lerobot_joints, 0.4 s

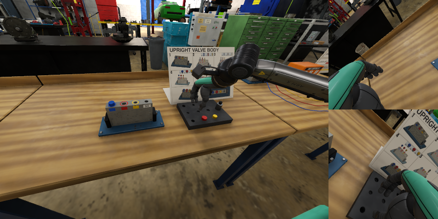R joints 114 77 -90 125 -109 74 -129, 501 -264 118, 0 0 -100, 100 -1 0, 34, tips 15 22 124, 24 71 125, 6 72 125, -10 40 66, -21 39 60. L joints 116 70 -61 109 85 -99 36, 482 303 299, 0 0 -100, -100 0 0, 96, tips 15 12 123, 21 -106 124, 4 -106 125, -13 -107 122, -28 -104 102. Torso joints 181. Base. Head -15 28. Camera 178 -24 385, 74 -23 -63, -25 -97 5
{"right_j1.pos": 114.5, "right_j2.pos": 77.4, "right_j3.pos": -90.5, "right_j4.pos": 125.1, "right_j5.pos": -109.2, "right_j6.pos": 74.1, "right_j7.pos": -129.0, "right_grip.pos": 36, "right_thumb_x.pos": 15.2, "right_thumb_y.pos": 22.0, "right_thumb_z.pos": 124.3, "right_index_x.pos": 23.7, "right_index_y.pos": 71.1, "right_index_z.pos": 125.4, "right_middle_x.pos": 6.0, "right_middle_y.pos": 71.7, "right_middle_z.pos": 125.1, "right_ring_x.pos": -9.6, "right_ring_y.pos": 40.5, "right_ring_z.pos": 66.0, "right_little_x.pos": -21.2, "right_little_y.pos": 39.4, "right_little_z.pos": 59.7, "left_j1.pos": 116.1, "left_j2.pos": 70.1, "left_j3.pos": -61.3, "left_j4.pos": 108.7, "left_j5.pos": 85.2, "left_j6.pos": -99.3, "left_j7.pos": 36.4, "left_grip.pos": 100, "left_thumb_x.pos": 15.1, "left_thumb_y.pos": 12.0, "left_thumb_z.pos": 123.1, "left_index_x.pos": 21.1, "left_index_y.pos": -105.7, "left_index_z.pos": 124.2, "left_middle_x.pos": 4.0, "left_middle_y.pos": -106.2, "left_middle_z.pos": 125.3, "left_ring_x.pos": -12.5, "left_ring_y.pos": -106.9, "left_ring_z.pos": 121.5, "left_little_x.pos": -28.1, "left_little_y.pos": -104.4, "left_little_z.pos": 102.2, "t1.pos": 180.7, "forward.pos": 0.0, "left.pos": 0.0, "turn_left.pos": 0.0, "pan.pos": -15.0, "tilt.pos": 28.0}

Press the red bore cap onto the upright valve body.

{"right_j1.pos": 108.0, "right_j2.pos": 86.7, "right_j3.pos": -93.4, "right_j4.pos": 125.7, "right_j5.pos": -113.5, "right_j6.pos": 64.7, "right_j7.pos": -134.9, "right_grip.pos": 36, "right_thumb_x.pos": 15.4, "right_thumb_y.pos": 22.1, "right_thumb_z.pos": 124.4, "right_index_x.pos": 23.7, "right_index_y.pos": 71.1, "right_index_z.pos": 125.3, "right_middle_x.pos": 5.9, "right_middle_y.pos": 71.4, "right_middle_z.pos": 125.1, "right_ring_x.pos": -9.7, "right_ring_y.pos": 39.8, "right_ring_z.pos": 65.4, "right_little_x.pos": -21.0, "right_little_y.pos": 39.3, "right_little_z.pos": 59.7, "left_j1.pos": 116.1, "left_j2.pos": 70.1, "left_j3.pos": -61.3, "left_j4.pos": 108.7, "left_j5.pos": 85.1, "left_j6.pos": -99.2, "left_j7.pos": 36.3, "left_grip.pos": 100, "left_thumb_x.pos": 15.1, "left_thumb_y.pos": 12.0, "left_thumb_z.pos": 123.1, "left_index_x.pos": 21.1, "left_index_y.pos": -105.7, "left_index_z.pos": 124.2, "left_middle_x.pos": 4.0, "left_middle_y.pos": -106.2, "left_middle_z.pos": 125.3, "left_ring_x.pos": -12.5, "left_ring_y.pos": -106.9, "left_ring_z.pos": 121.5, "left_little_x.pos": -28.1, "left_little_y.pos": -104.4, "left_little_z.pos": 102.2, "t1.pos": 180.7, "forward.pos": 0.0, "left.pos": 0.2, "turn_left.pos": 0.0, "pan.pos": -15.0, "tilt.pos": 28.0}
